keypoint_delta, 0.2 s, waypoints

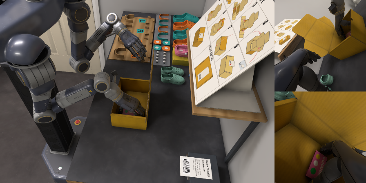R -11 819 618, 3 100 0, 99 -3 -13, 94, tips 15 -8 124, 21 101 126, 3 101 125, -12 102 122, -27 97 106. L 15 705 907, 53 81 -25, -29 45 85, 94, tips 15 8 124, 21 -101 126, 4 -101 126, -13 -101 121, -28 -101 104. Base. Camera 1618, 2 73 68, 100 -2 0

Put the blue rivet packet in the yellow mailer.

R500495499495501501504501500t500501500i500500500m501501500r500501499l499504498 L509500498498498501502504509t500497501i500499500m501501500r500502500l500501501 B500500500
